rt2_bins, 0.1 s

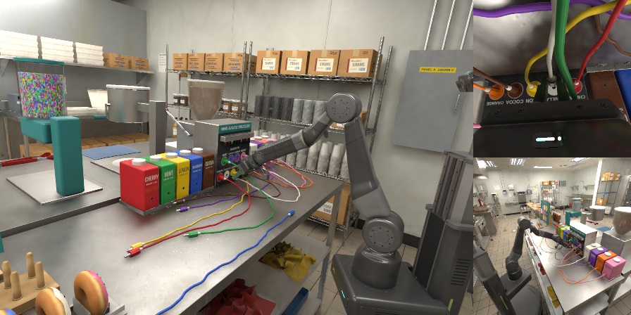R 594 -364 56, 61 -36 -71, 51 86 0, 16. Base. Camera 508 891 471, 7 -97 -25, -99 -9 7

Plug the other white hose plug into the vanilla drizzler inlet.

0 128 128 127 128 128 128 254 128 128 128
